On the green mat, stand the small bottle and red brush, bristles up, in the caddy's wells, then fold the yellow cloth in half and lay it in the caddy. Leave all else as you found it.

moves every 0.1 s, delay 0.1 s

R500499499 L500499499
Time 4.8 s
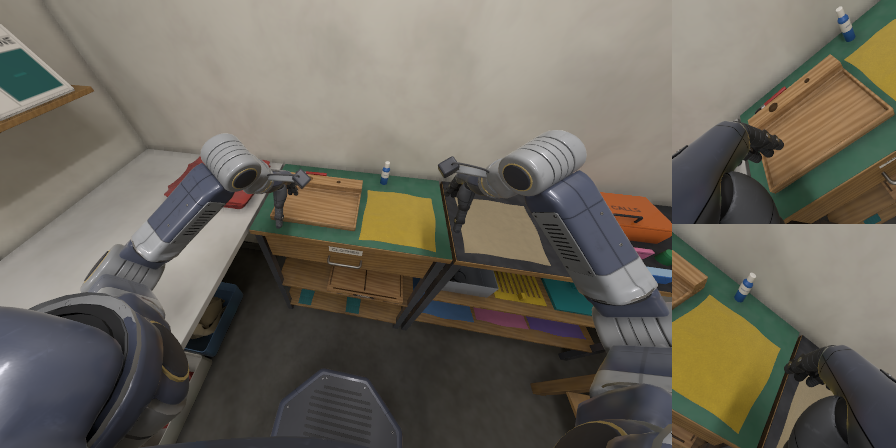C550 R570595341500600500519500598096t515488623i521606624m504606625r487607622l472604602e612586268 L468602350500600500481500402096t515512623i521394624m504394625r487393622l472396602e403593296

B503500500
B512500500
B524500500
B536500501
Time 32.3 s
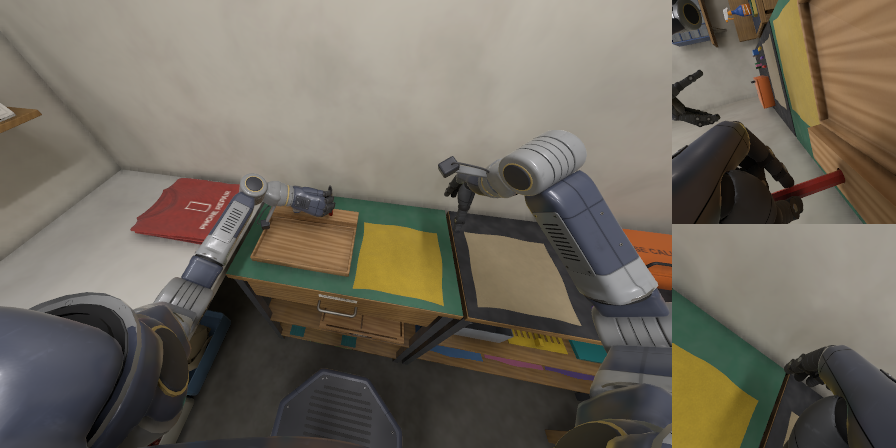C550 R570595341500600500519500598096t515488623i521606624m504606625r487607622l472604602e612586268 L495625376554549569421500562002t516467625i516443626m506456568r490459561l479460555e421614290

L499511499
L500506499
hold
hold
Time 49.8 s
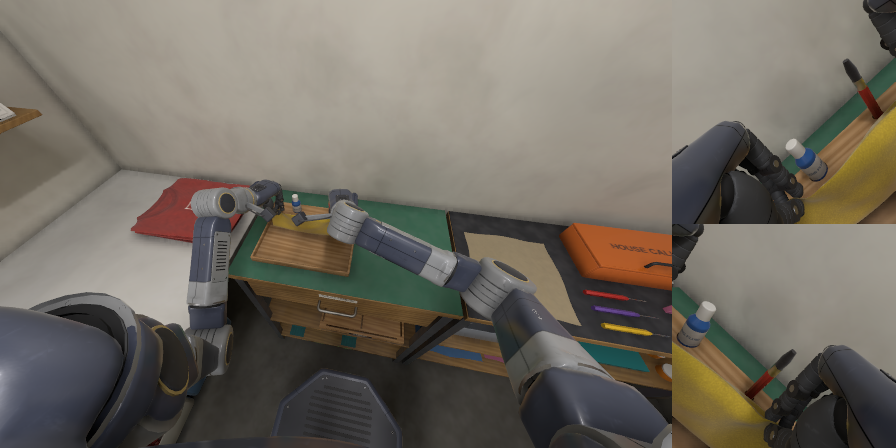C550 R500624361499595531497469595000t516529623i522542622m505540622r490543556l478542551e574597291 L456624370513595528462531413000t517470623i523457623m505461621r490457556l478458551e434627272

R498516482 L497516481
R498516481 L497516481
R498516480 L498516481
R497515480 L497516480
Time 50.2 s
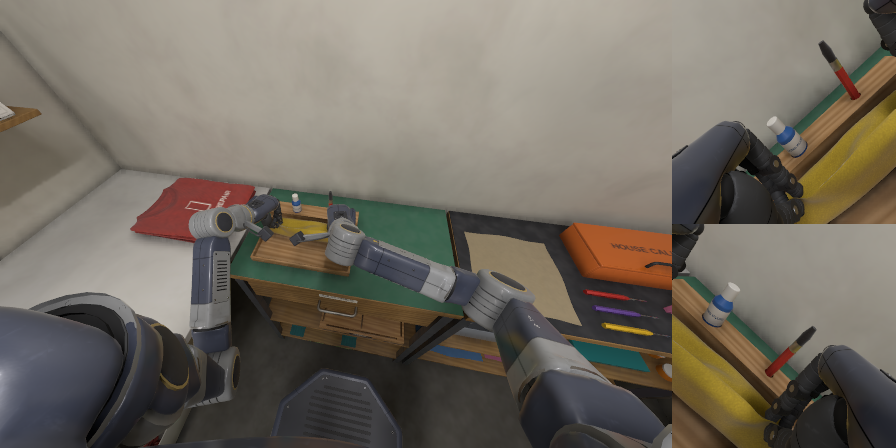C550 R499631354499595531496469595000t516529623i522542622m505540622r490543556l478542551e575602287 L455631362513595529462531413000t517470623i523457623m505461621r490457556l478458551e439631261

R497515480 L497515480
R496515480e500507493 L497514480
R496514480 L497514480
R497513480 L497513480
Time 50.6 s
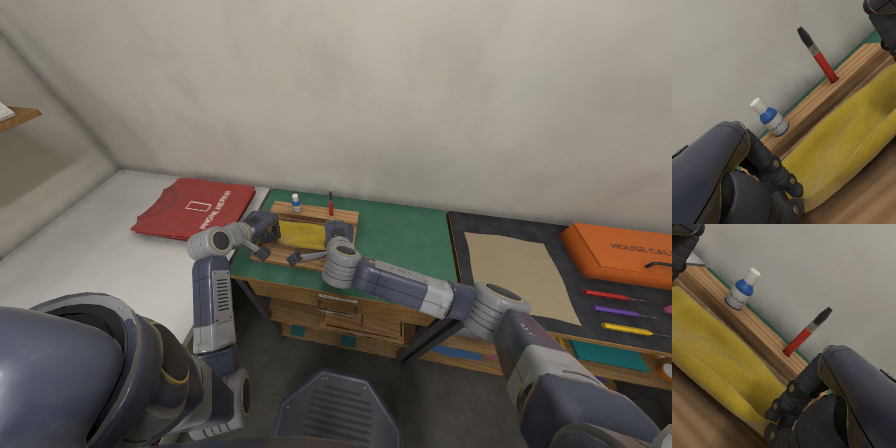C550 R497638345499595531496469595000t516529623i522542622m505540622r490543556l478542551e575607283 L453638353513595529462531413000t517470623i523457623m505461621r490457556l478458551e446633251

R498512482 L497512482
R498509486 L498509486
R499505492 L499504492
L500501497
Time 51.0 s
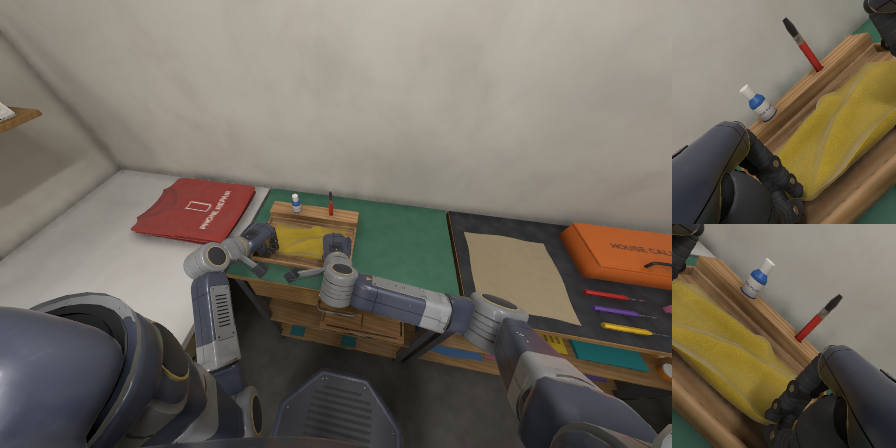C550 R496643339499595531496469595000t516529623i522542622m505540622r490543556l478542551e574610280 L452643347513595529462531413000t517470623i523457623m505461621r490457556l478458551e453632244

hold
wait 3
R501499499 L501499499
L502499499
hold
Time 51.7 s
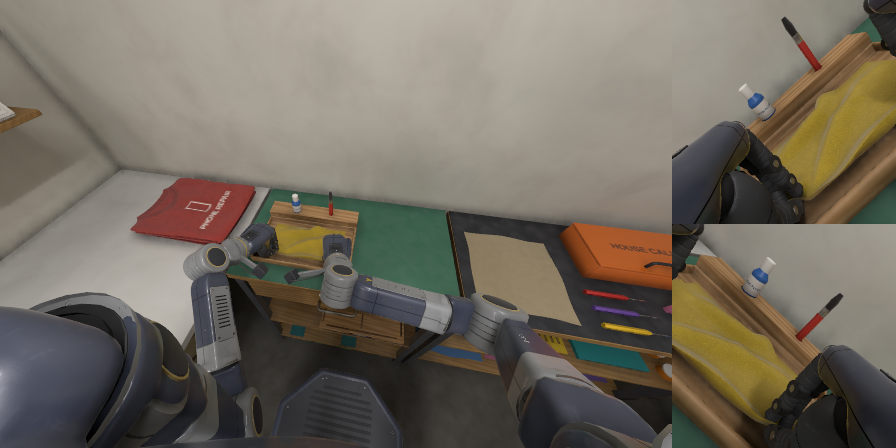C550 R496643339499595531496469595000t516529623i522542622m505540622r490543556l478542551e574610280 L452643347513595528462531413000t517470623i523457623m505461621r490457556l478458551e454632243

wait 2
Rt502526491i497494497m499495496r500500501 L500499499t501474490i496508496m499504497r500500501l500500501
R501498499t501512497i501508503m501511502r500499503l501498502 L500498499t500489497i500493502m501488503r500502504
R501497499t499491501i503528505m501530505r500499504l501497507 L500497499t499510501i502473504m502469505r501504505l501502505
R500496500t499479501i502539503m501541504r500498508l501498505 L500496499t498521501i500460502m501458505r500502508l501502507
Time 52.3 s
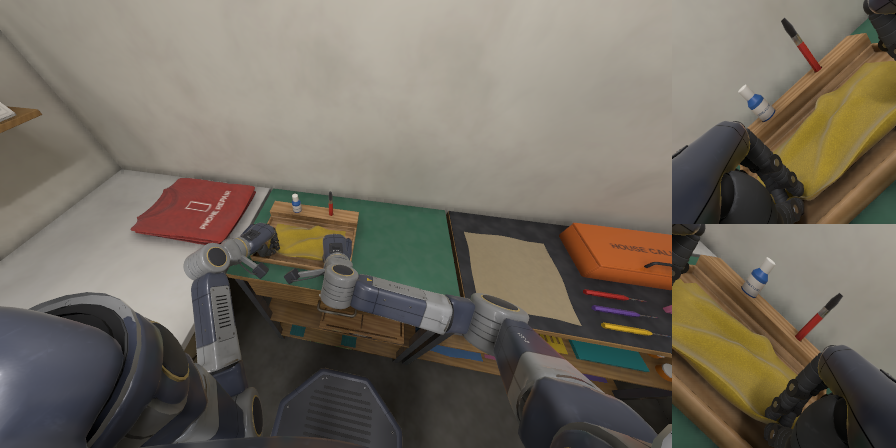C550 R496642339499595531496469595000t516532623i523546624m506546623r490542558l478541552e575610280 L453643347513595528462531413000t517467623i524453625m506455622r490458558l478458552e454632243

R500494500t499474502i501532500m500532501r500499504 L500494499t498526502i501464501m500467502r500501506
R500492499t499485500i498515498m500518499l500500502 L500492499t499515500i499483498m499482499r500500504l500501504
R500490498t500495500i499508499r500500502 L500490499t500506500i499495499r500500502l500500502
R500487497m500502500l500500502 L500488497
